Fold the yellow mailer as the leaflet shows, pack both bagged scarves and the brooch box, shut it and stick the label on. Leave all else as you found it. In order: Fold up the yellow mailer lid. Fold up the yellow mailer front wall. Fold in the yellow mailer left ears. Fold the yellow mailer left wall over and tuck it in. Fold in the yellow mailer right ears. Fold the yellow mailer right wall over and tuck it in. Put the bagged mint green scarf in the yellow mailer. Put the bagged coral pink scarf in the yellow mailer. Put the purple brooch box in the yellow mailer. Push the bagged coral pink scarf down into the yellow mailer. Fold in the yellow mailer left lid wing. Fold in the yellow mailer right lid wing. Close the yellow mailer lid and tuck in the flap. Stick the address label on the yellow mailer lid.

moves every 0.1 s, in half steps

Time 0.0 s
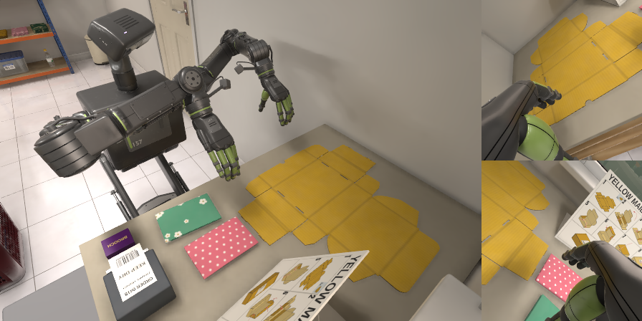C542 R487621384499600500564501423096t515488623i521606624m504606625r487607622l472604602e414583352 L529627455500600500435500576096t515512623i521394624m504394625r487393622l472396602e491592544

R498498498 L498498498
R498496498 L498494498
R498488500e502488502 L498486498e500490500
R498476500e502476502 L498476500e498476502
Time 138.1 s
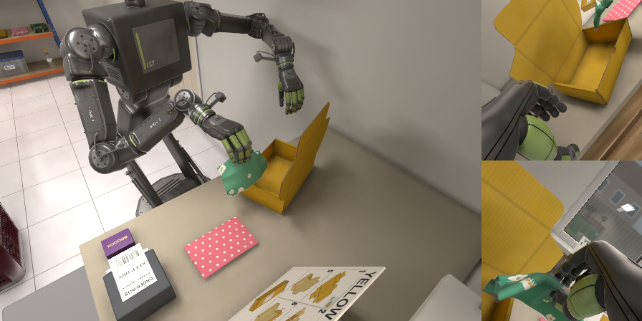C542 R504618390544582463563442448010t516534623i521560625m504560625r488558621l472557610e401629399 L543628470502600491472509596049t515485624i521421626m504421626r487420622l472418610e519583571

R587492549500484500500e575488516
R585494551500486498500e573484518
R583500555498488494500
R579508556494492492500
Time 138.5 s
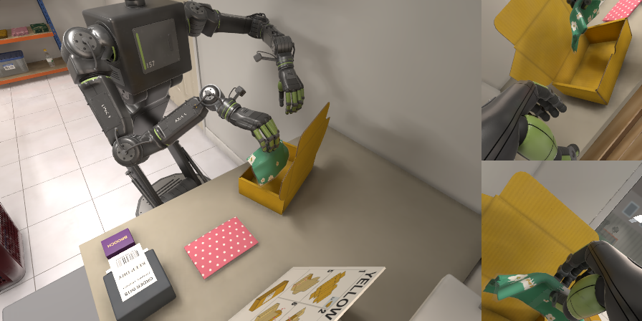C542 R524618401549580466567441455010t516534623i521560625m504560625r488558621l472557610e416627404 L543628469502600491472509596049t515485624i521421626m504421626r487420622l472418610e519583571

R567514552493496490500
R552514543495498490500
R527508525496500494500
hold
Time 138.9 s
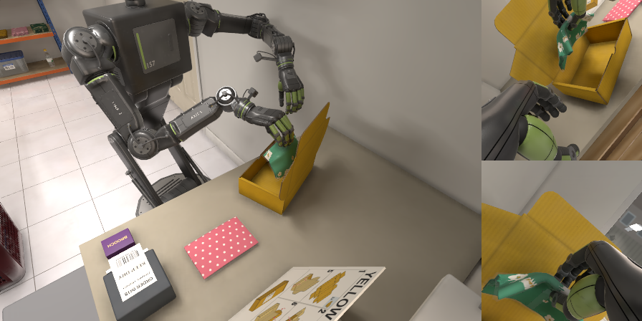C542 R534621409553577464564436458010t516534623i521560625m505560625r488558621l472557610e424627412 L543628470502600491472509596049t515485624i521421626m504421626r487420622l472418610e519583571

R496498500
hold
hold
hold
R513524491498500496500
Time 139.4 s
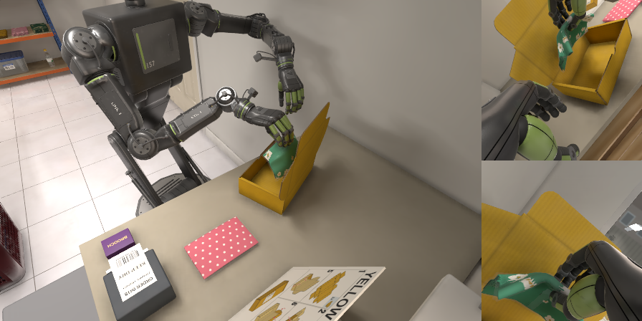C542 R534621409553577464564436458010t516534623i521560625m505560625r488558621l472557610e424627412 L543628469502600491472509596049t515485624i521421626m504421626r487420622l472418610e519583571

R527552479494500492500e498504504
R531568476495500490500e500504506
R529568476496500492500
R517564487500500500500
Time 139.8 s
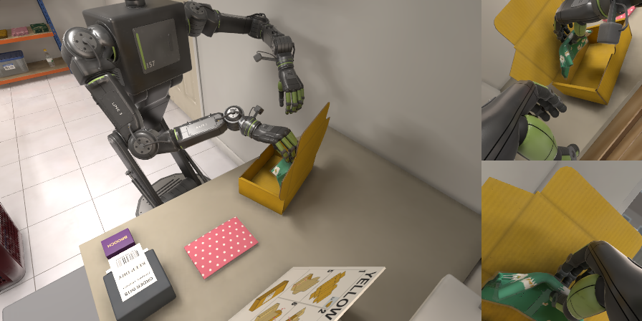C542 R541635404557572461560431460010t516534623i521560625m505560625r488558621l472557610e424628414 L543628469502600491472509596049t515485624i521421626m504421626r487420622l472418610e519583571

R502554496504500506500
R490534505509500513500
R483522509513500517500
R481516511513500519500
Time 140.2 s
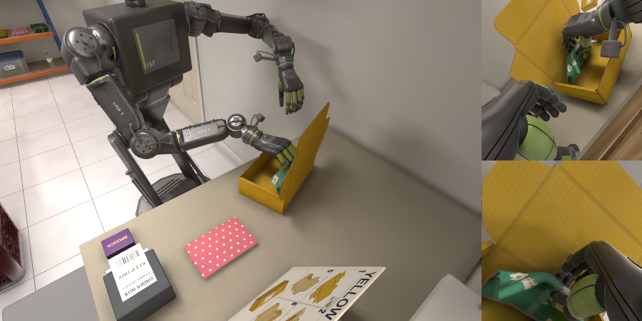C542 R540644405551579466566439456010t516534623i521560625m505560625r488558621l472557610e424629416 L543628470502600491472509596049t515485624i521421626m504421626r487420622l472418610e519583571

R481516509513500519500
R481516509513500519500
R483518509513500521500t499509498m500495498e508490492
R486518507513500521500
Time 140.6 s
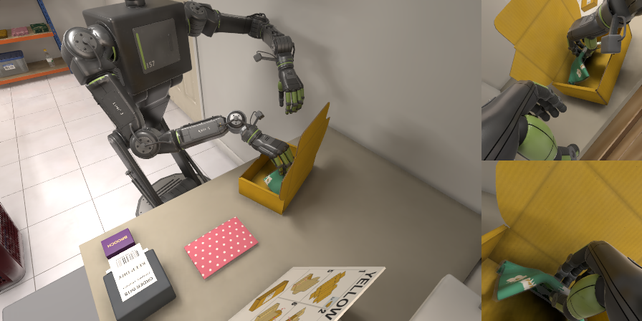C542 R536649407538589474574454451010t516534624i521560625m504560625r488558621l472557610e425628415 L543628470502600491472509596049t515485624i521421626m504421626r487420622l472418610e519583571

R486518505513500519500
R486520507513500517500t500510497i500492498
R486520507513500517500
R486520507511500517500
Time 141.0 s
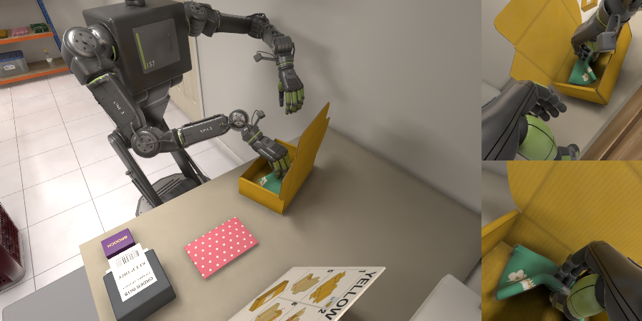C542 R533654409526595483579469447010t515534624i522559625m504559625r488558621l472557610e426627415 L543628469502600491472509596049t515485624i521421626m504421626r487420622l472418610e519583571

R488520505509500515500
R492514504505500510500t500512496m500495498r500501500l500499500
hold
Rt500514496i499497499m500497499
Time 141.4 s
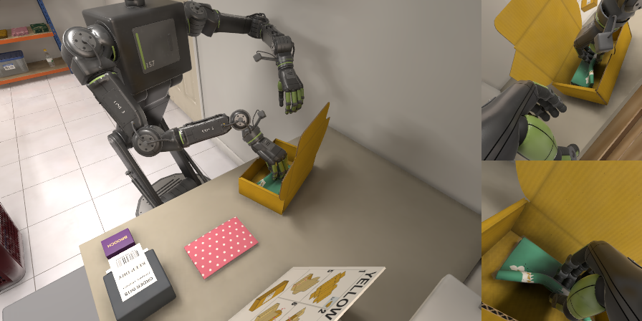C542 R532657410519597487581477446009t515532624i521556624m504557624r488558621l472556610e428626415 L543628470502600491472509596049t515485624i521421626m504421626r487420622l472418610e519583571

hold
R498502498502500502500t501511497i500498500m500498499
R494504502506500508500t501503499i500499500m500499500
R488504505511500515500t500499500i500501500m500501500r500501500l500501500
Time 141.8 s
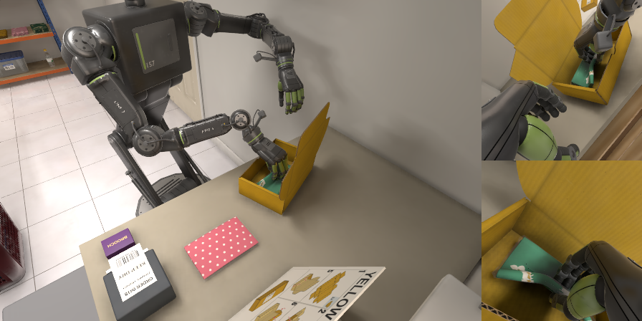C542 R531657411517598489582480446010t515532624i521556624m504558625r488559621l472556610e428626415 L543628470502600491472509596049t515485624i521421626m504421626r487420622l472418610e519583571

R486504507513500519500t500497500i500503500m500503500r500503500l500504500
R486500507513500521500t500495500i500504500m500505500r500506500l500506500
R485500509513500521500t500490499i500512500m500511500r500510501l500513500e521478489
R483498509511500519500t500493500i500511501r500509501l500510500e519474481
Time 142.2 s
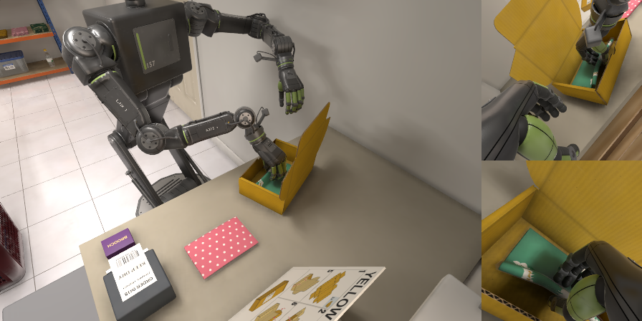C542 R528658413502600499583498445022t515527624i521563625m504564625r488565621l472563610e431623414 L543628469502600491472509596049t515485624i521421626m504421626r487420622l472418610e519583571

R482498507511502519500t500496500m500507500l501508500e517476487
R484500507513500517500r500503500l500506499e517478491
R492500506509500511500e512486495
R494500502
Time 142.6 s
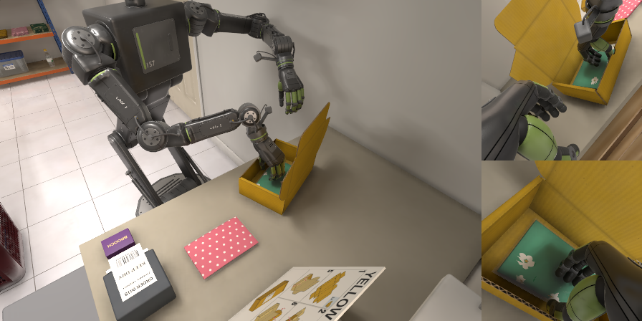C542 R525658415491599507583512445033t515522624i521571625m504571625r488571621l473572609e434619412 L543628469502600491472509596049t515485624i521421626m504421626r487420622l472418610e519583571

Rl500501500
hold
R496496500t500496500i500504500m500505500r500505500l500505500
R496466500i500505500
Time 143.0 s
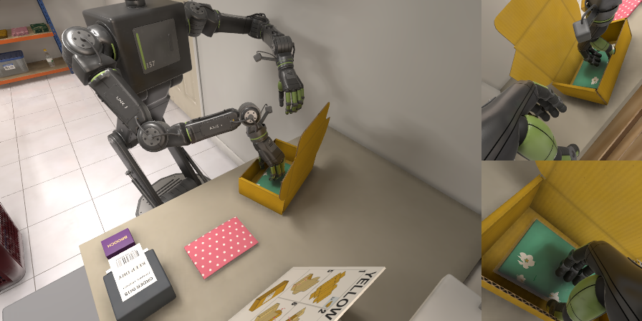C542 R525658415490599507582513445037t515521624i521573625m504573625r488574622l473576609e434619412 L543628469502600491472509596049t515485624i521421626m504421626r487420622l472418610e519583571

R498432498t500496500
R498408498i500501500l500501500
R496402496
R483414477498500498500
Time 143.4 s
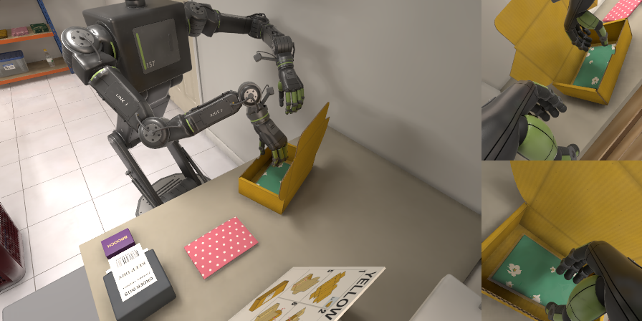C542 R524638414491599507583512445042t515518624i521575625m504576625r488576621l472578609e438614409 L543628470502600491472509596049t515485624i521421626m504421626r487420622l472418610e519583571

R470434456e487472451
R456462433496500496500e464480434
R446484419496500494500e443498437
R441498413496500494500
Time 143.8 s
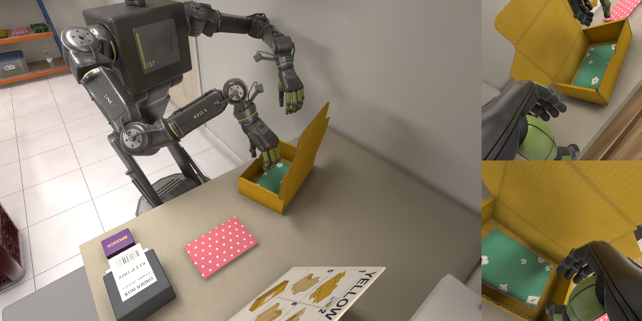C542 R515632398494600504583507444042t515518624i521575625m504576625r488576621l472578609e430611397 L543628469502600491472509596049t515485624i521421626m504421626r487420622l472418610e519583571

R441498411496500494500
R443500411498502494500
R445502407498504496500
R451508403502508498500e451504477
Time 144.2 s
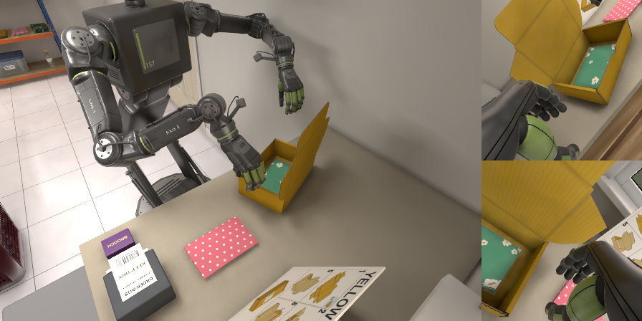C542 R503632378498600502582503443042t515518624i521575625m504576625r488576621l472578609e415613388 L543628470502600491472509596049t515485624i521421626m504421626r487420622l472418610e519583571

R459514400506514500500e467498482
R471522398510522505500
R480524397514526507500
R484528397516528509500
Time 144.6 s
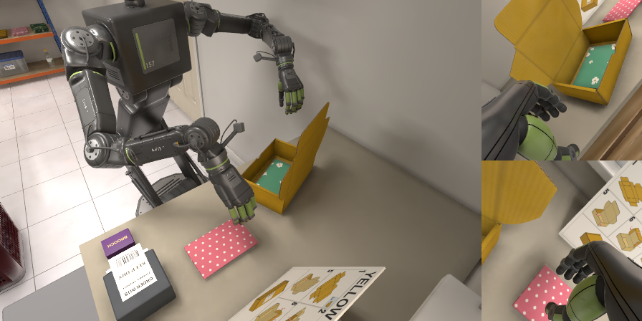C542 R497638356495599512571512430042t515518624i521575625m504576625r488576621l472578609e411610384 L543628469502600491472509596049t515485624i521421626m504421626r487420622l472418610e519583571

R485530403516528509500
R488534421514524507500
R491540443508518504500
R494550470504510504500
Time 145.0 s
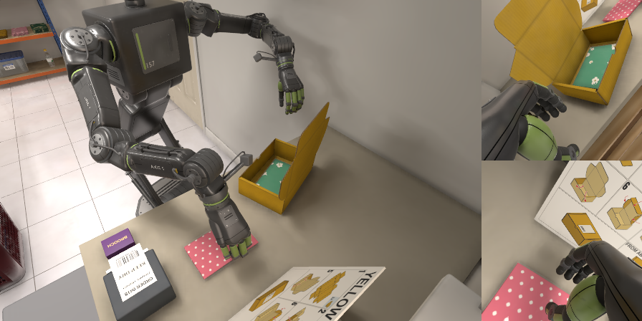C542 R495646340493597522558522422042t515518624i521575625m504576625r488576621l472578609e417605383 L543628469502600491472509596049t515485624i521421626m504421626r487420622l472418610e519583571

R497554490
R496536500
hold
hold
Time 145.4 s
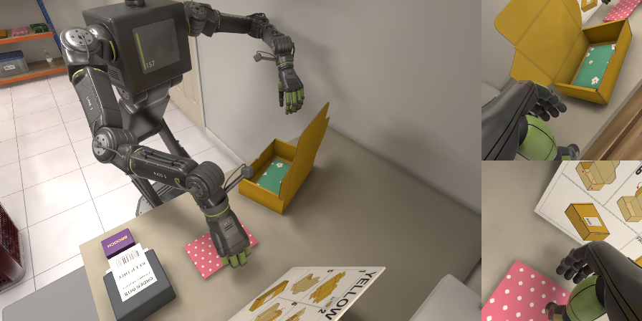C542 R495653340492597522557523421042t515518624i521575625m504576625r488576621l472578609e418606385 L543628469502600491472509596049t515485624i521421626m504421626r487420622l472418610e519583571

R498518500
R498538500
R494536508
R485520517
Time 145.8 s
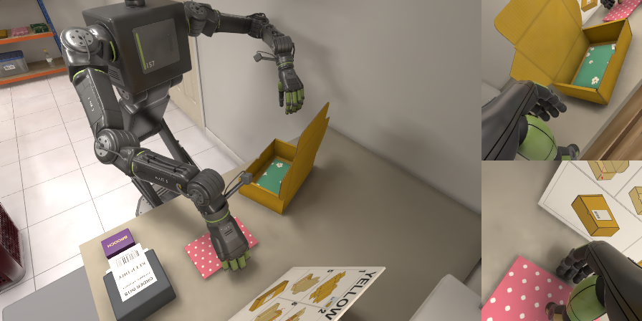C542 R495659341492597522557523421042t515518624i521575625m504576625r488576621l472578609e418608386 L543628469502600491472509596049t515485624i521421626m504421626r487420622l472418610e519583571

R472506533
R461502548500502500500
R457500556
R457500558m500499501
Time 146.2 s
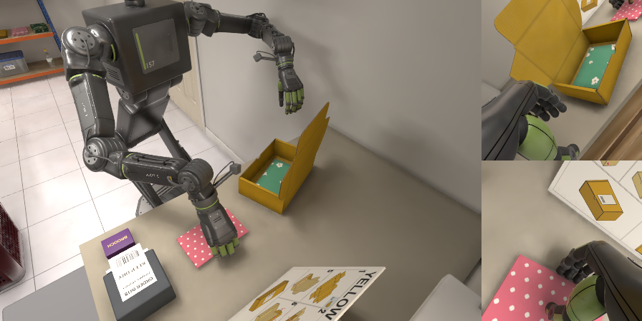C542 R487660351493597522557522421042t515518624i521575625m504576625r488576621l472578609e407616387 L543628469502600491472509596049t515485624i521421626m504421626r487420622l472418610e519583571

R457498556500500500500e446524503
R457498554
R459500556
R459500556
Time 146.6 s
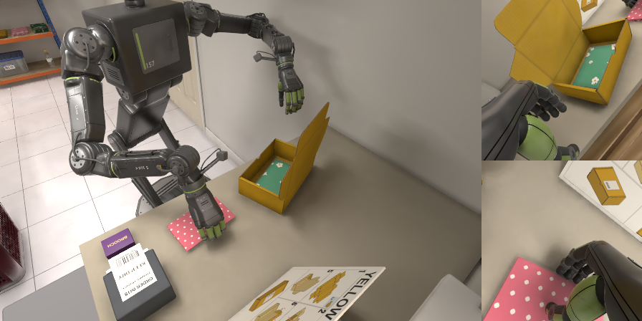C542 R478660364493597521557522421042t515518624i521575625m504576626r488576621l472578609e395621388 L543628469502600491472509596049t515485624i521421626m504421626r487420622l472418610e519583571

R457500556
R459500556m500499499
R459500554
R459498554
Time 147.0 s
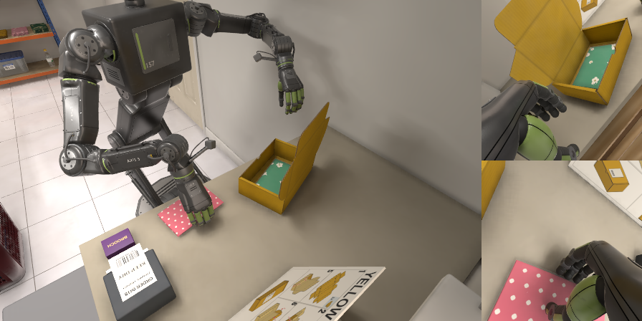C542 R469660376493597522557522421042t515518624i521575625m504575625r488576621l472578609e385625391 L543628469502600491472509596049t515485624i521421626m504421626r487420622l472418610e519583571

R459498552
R463496548500500500500r500499500
R474480535492500496500m500501500
R483466523485500489500
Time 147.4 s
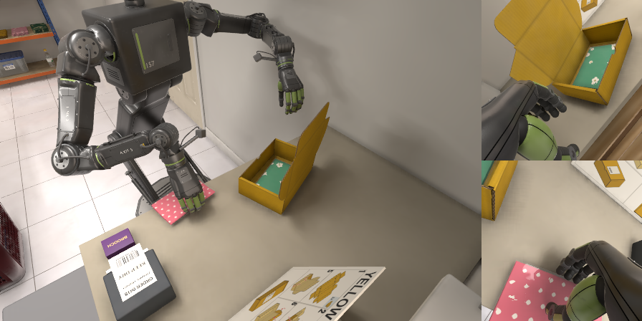C542 R463657385495598517557517420042t515518624i521575625m504575625r488576621l472578609e377627394 L543628469502600491472509596049t515485624i521421626m504421626r487420622l472418610e519583571

R481474525477500487500
R474492535469500484500
R465502546459500480500e440508529
R461506552453500477500e434510538
